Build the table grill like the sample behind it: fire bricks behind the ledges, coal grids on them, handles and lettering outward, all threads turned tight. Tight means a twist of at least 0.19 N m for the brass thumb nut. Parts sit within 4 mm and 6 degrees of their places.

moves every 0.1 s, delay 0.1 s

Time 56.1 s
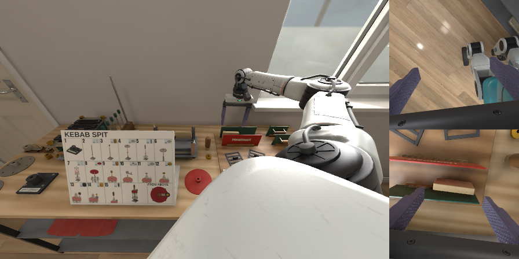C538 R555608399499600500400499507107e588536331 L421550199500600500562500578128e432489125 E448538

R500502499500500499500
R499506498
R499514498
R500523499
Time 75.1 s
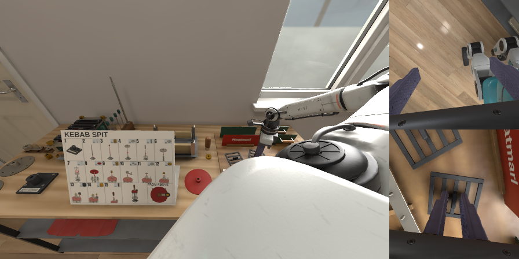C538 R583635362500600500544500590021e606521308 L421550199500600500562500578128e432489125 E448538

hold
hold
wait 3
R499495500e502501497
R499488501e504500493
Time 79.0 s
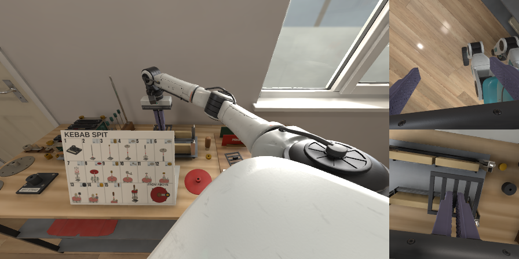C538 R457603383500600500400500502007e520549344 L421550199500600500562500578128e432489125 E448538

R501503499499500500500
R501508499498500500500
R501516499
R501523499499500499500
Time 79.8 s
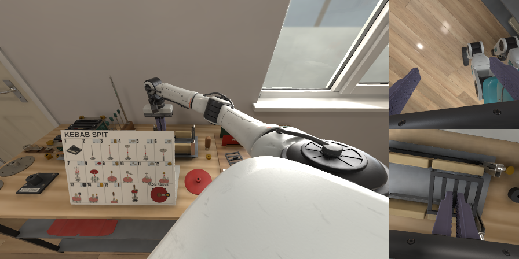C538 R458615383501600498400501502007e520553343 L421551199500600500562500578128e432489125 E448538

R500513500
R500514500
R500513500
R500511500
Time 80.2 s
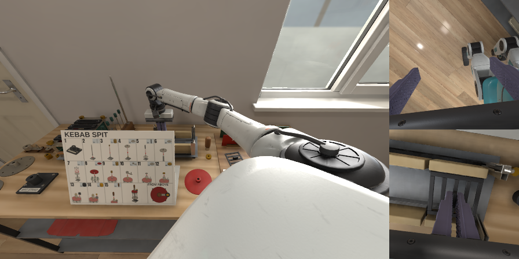C538 R458622383501600498400501502007e520556342 L421551199500600500562500578128e432489125 E448538

R500508500
R500507500
R500505500
R500503500
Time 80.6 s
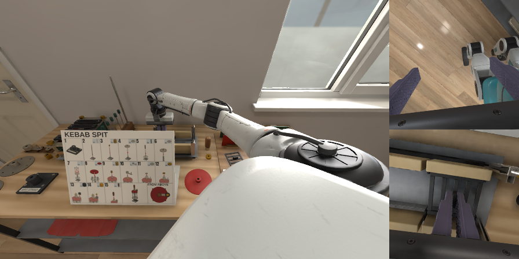C538 R458626383501600498400501502007e519558342 L421551199500600500562500578128e432489125 E448538

hold
R501501500499501500500
hold
hold
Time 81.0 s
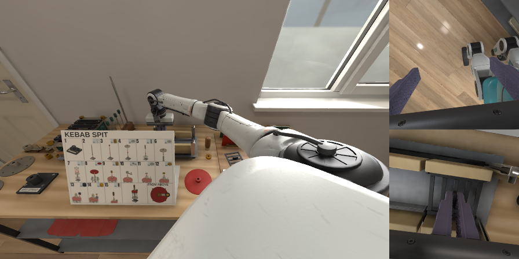C538 R458626383500600498400500502007e520558342 L421551199500600500562500578128e432490125 E448538

R500502499499500500510
R500502499499500500509
hold
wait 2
R500499500500500500500
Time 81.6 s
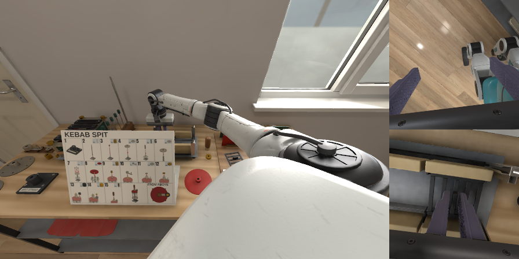C538 R458626383500600498400500502016e520558342 L421551199500600500562500578128e432489125 E448538

R500497500
R500493500
R500482500
R500468501501500500500
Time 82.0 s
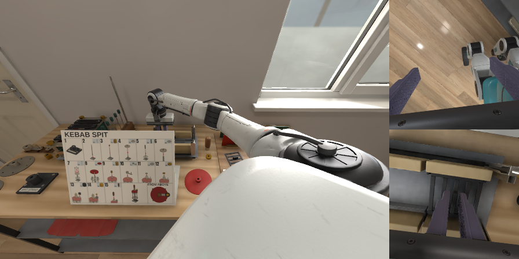C538 R458625383500600498400500502016e520557342 L421551199500600500562500578128e432489125 E448538

R501458500
R504456499501502500500
R514464497500506500505
R530479494500512500500
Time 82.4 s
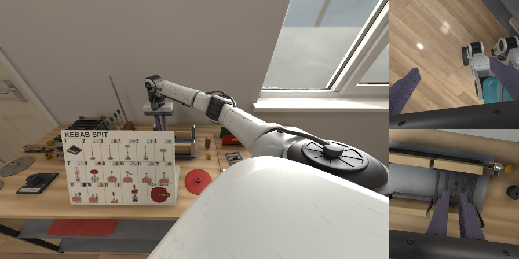C538 R458609383500600499400500504016e522551344 L421551199500600500562500578128e432489125 E448538

R542492491500517500500
R549500488500520500500
R551504487499521499500
R552505487499521499500
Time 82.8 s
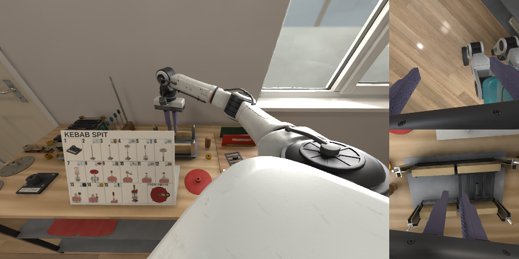C538 R475603379500600501404500527021e541551346 L421551199500600500562500578128e432489125 E448538

R552505487499522500500
R553505487499522500500
R552504488499521500500
R552504488499521500500
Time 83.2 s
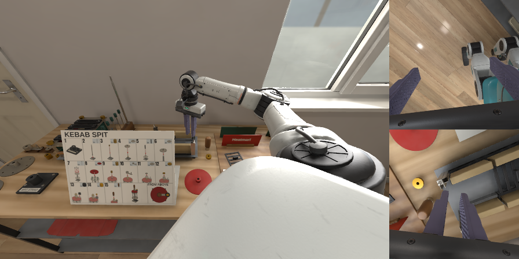C538 R498605373500600500418500557021e566548342 L421551199500600500562500578128e432489125 E448538

R552504487499522499500
R552504487499522499500
R551504487499521500500
R551504488499521500500
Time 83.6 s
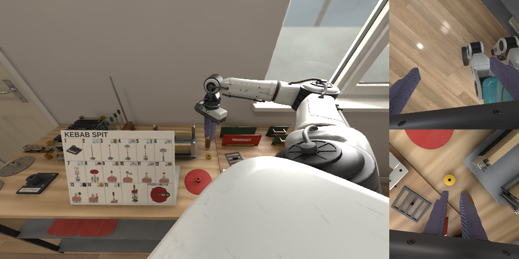C538 R524607367500600500444500583021e591532328 L421551199500600500562500578128e432489125 E448538

R552504488499521500500
R552504488500521500500
R545509489500518500500
R534517492500514499500
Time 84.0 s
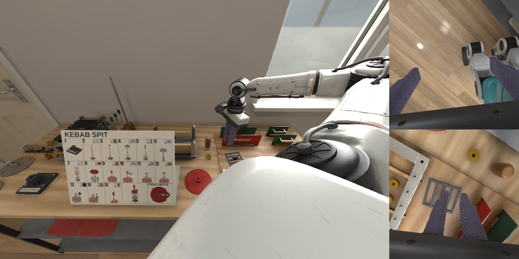C538 R544608362500600500469500595021e600520316 L421551199500600500562500578128e432489125 E448538

R521527495499509499500e504499494
R510535498
R502534500
R500526500
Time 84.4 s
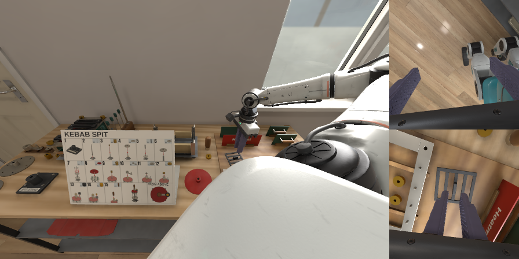C538 R554619359500600499484501599021e602518313 L421550199500600500562500578128e432489125 E448538

R500516500501500500500
hold
hold
hold
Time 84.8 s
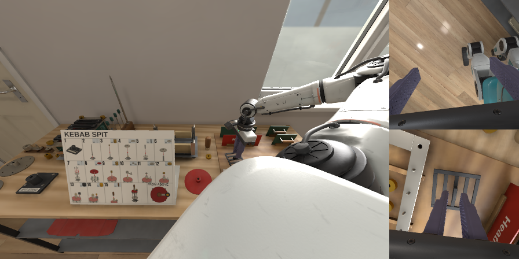C538 R554627359500600500484501599021e600520316 L421550199500600500562500578128e432489125 E448538

R500500500
R500503500
R500507500
R500512500
R500515500
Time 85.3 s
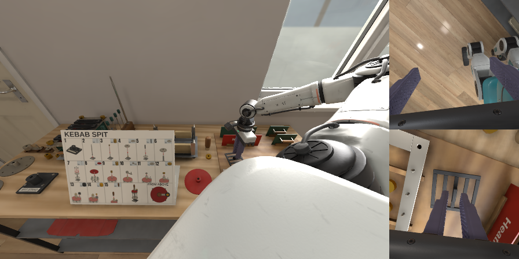C538 R554628359500600500483500599021e600520316 L421550199500600500562500578128e432489125 E448538

R500514500
R500509500
R500504501
hold
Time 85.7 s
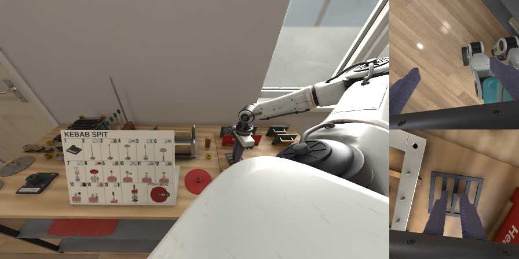C538 R554634359500600500483500599021e598522318 L421550199500600500562500578128e432489125 E448538

hold
R500500500500500500479
hold
hold
hold
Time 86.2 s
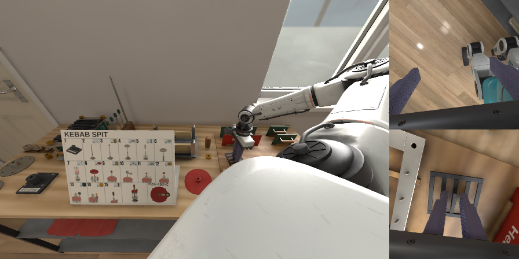C538 R554634359500600500483500599009e598522319 L421550199500600500562500578128e432489125 E448538

hold
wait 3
R500496499
R500489499
R500476500
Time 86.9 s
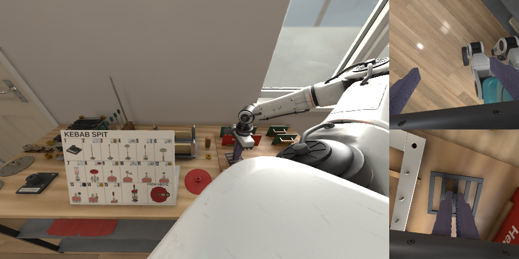C538 R554634359500600500483500599007e598522318 L421550199500600500562500578128e432489125 E448538

R500463500
R499454500e511491482
R497453501500498500500e510494484
R488461504500493500500e502498496
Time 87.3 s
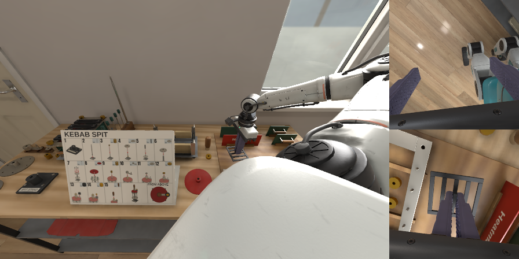C538 R554619359500600500483500599007e602518312 L421550199500600500562500578128e432489125 E448538

R476471507500487500500
R464482511499480500500
R455491515500475500500
R451495516500473500500
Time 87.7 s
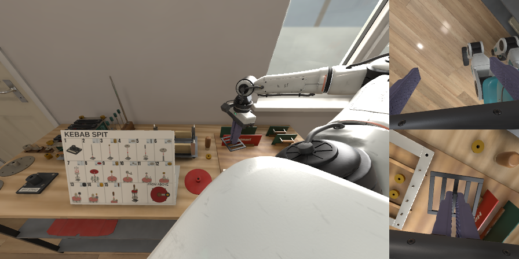C538 R542605363500600499460501592007e597523320 L421550199500600500562500578128e432489125 E448538

R451495516500473501500
R451495516501473501500
R451494516501472501500
R450494516501472500500
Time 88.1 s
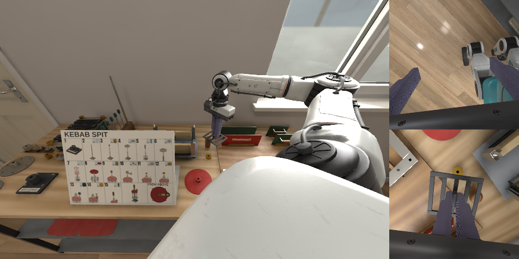C538 R523603370500600499430500571007e587535331 L421550199500600500562500578128e432489125 E448538

R451495515501473500500e452530523
R451495515501473500500e450521519
R451494516501473501500
R454497515501475500500
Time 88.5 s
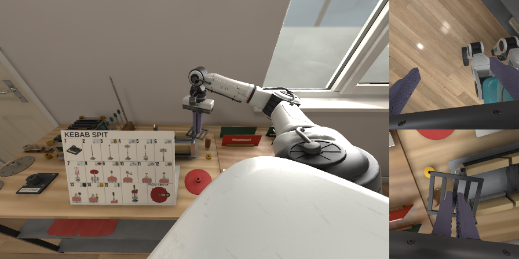C538 R501601377500600500407500536007e566549342 L421550199500600500562500578128e432489125 E448538

R461501512501478500500
R474505508501485501500
R487507505500492501500
R495505502
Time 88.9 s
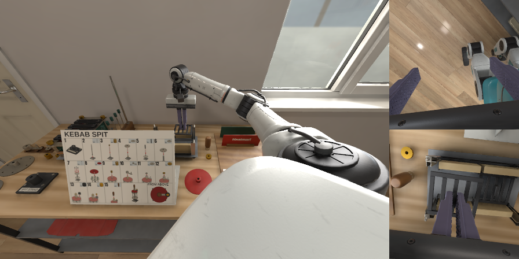C538 R485601382500600500400500505007e548552346 L421550199500600500562500578128e433489125 E448538

hold
R500499500501500500500
R501499500
hold
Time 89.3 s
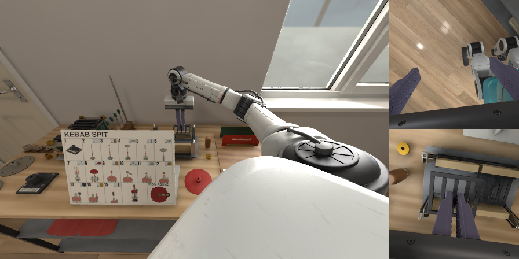C538 R483603383500600500400500502007e547552346 L421550199500600500562500578128e432489125 E448538

hold
R500504500499500500500
R501509500498500500500
R501517500
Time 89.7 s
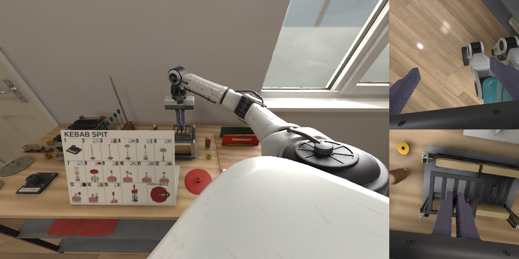C538 R483603383500600500400500502007e547553346 L421550199500600500562500578128e432489125 E448538

R500523500499501500500
R500523500
R500519500500500500500
R500515500
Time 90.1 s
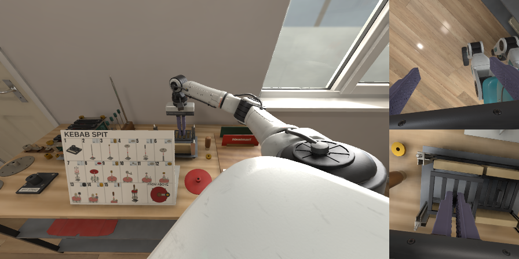C538 R484612383500600498400500503007e547555345 L421550199500600500562500578128e432489125 E448538

R500513500
R499513500
R500514499
R500513500
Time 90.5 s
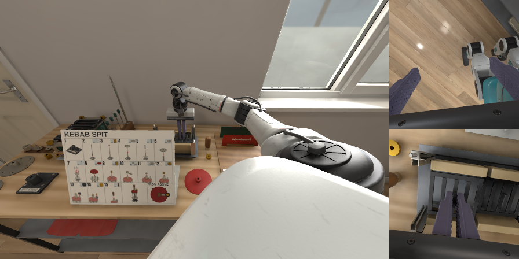C538 R483619383500600498400500502007e547557345 L421550199500600500562500578128e432489125 E448538

R500511500
R500509500
R500507500
R500504500
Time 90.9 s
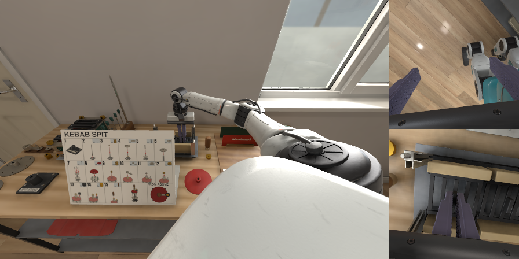C538 R483624382500600498400500502007e547559344 L421550199500600500562500578128e432489125 E448538

R500502500
hold
hold
R500501500499500500510
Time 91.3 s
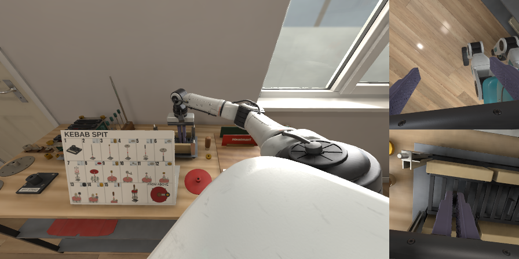C538 R483625383500600499400500502007e547560344 L421550199500600500562500578128e432489125 E448538

R500501500499500500509
hold
R500501500500500500500
R500497500
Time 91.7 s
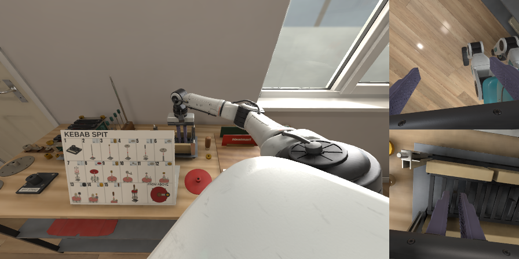C538 R483626383500600498400500502017e547560344 L421550199500600500562500578128e432489125 E448538

R501492500
R500482500
R500468500
R502459501501501500500
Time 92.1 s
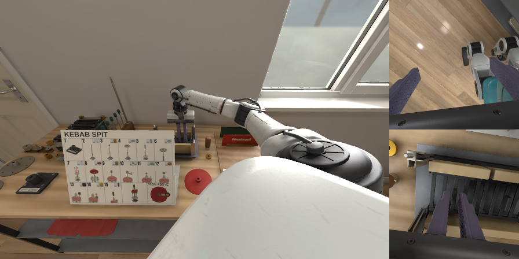C538 R483618383500600498400500503016e547557345 L421550199500600500562500578128e432489125 E448538

R505455501501503500500
R515464502501509500500
R530480505500518500500
R543494508500526500500
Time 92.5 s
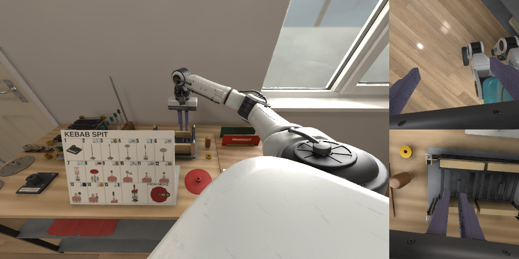C538 R488603383500600500401500513016e550552346 L421550199500600500562500578128e432489125 E448538

R549502509500530500500
R552505508499531499500
R553505508499532500500
R553506509500532500500
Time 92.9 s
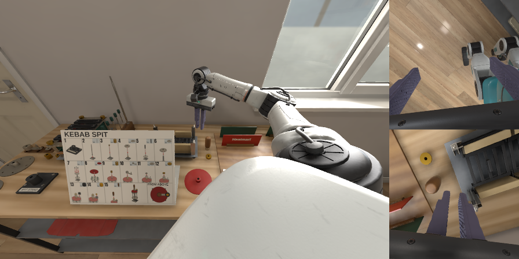C538 R510604387500600500417500555016e567549342 L421550199500600500562500578128e432489125 E448538

R553506509500532500500
R553505509500532500500
R553505509500532499500
R552506508499531499500
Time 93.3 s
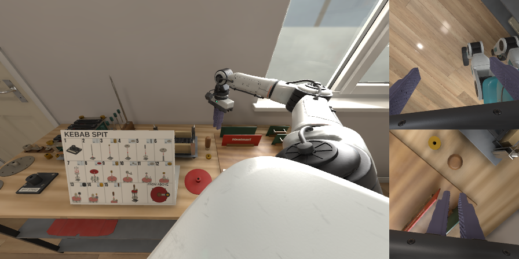C538 R534606391500600500453500588016e582540335 L421550199500600500562500578128e432489125 E448538

R551506508500531500500
R544505507500527500500
R532503505500519500500
R518502503500511500500
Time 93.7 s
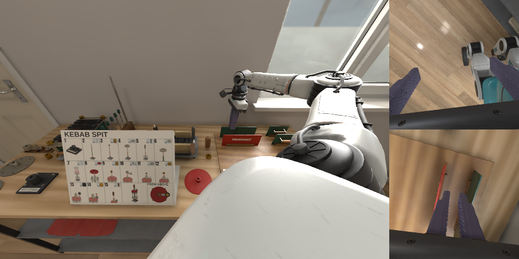C538 R554609394500600500495500600016e590532329 L421550199500600500562500578128e432489125 E448538

R507501502
hold
hold
hold
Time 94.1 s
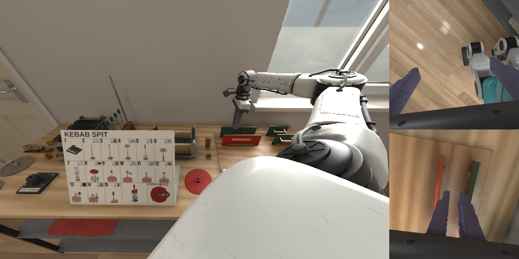C538 R557609394500600500501500600016e591531328 L421550199500600500562500578128e432489125 E448538

hold
R505500504
R510500509
R516501515
R521502519
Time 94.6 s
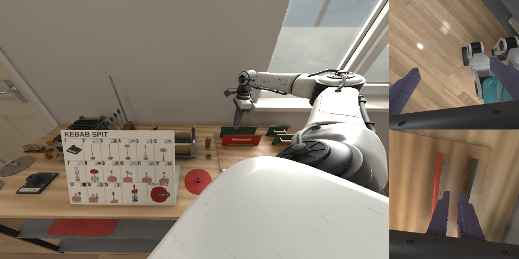C538 R560609397500600499501501600016e590532329 L421550199500600500562500578128e432489125 E448538

R519509517501501499500
R513517513
R506521507
R502521502
